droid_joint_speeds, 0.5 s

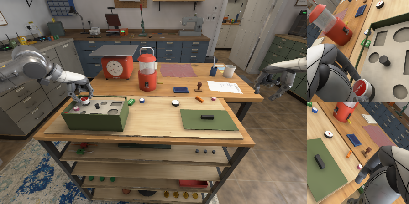R joints 85 102 -69 121 104 -57 12, 564 -392 1044, 0 0 -100, 88 48 0, 19, tips 15 26 134, 17 76 136, 7 47 80, -11 43 71. L joints 50 81 -33 116 91 -66 0, 618 348 962, 6 6 -100, -70 71 0, 18, tips 15 -27 133, 17 -74 135, 7 -49 68, -11 -47 60. Torso joints 581. Base. Head 3 36. Camera 142 4 1301, 81 4 -59, 5 -100 0

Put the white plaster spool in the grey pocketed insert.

[0.00, 0.00, 0.00, 0.00, 0.00, 0.00, 0.00, 0.81, 0.000, 0.000, 0.000, 0.000, 0.000, 0.000, 0.000, 0.000, 0.000, 0.000, 0.000, 0.000, -0.02, 0.00, -0.01, 0.02, -0.04, 0.02, 0.00, 0.97, 0.000, 0.000, 0.000, 0.000, 0.000, 0.000, 0.000, 0.000, 0.000, 0.000, 0.000, 0.000, 0.000, 0.000, 0.000, 0.000, 0.00, 0.00]
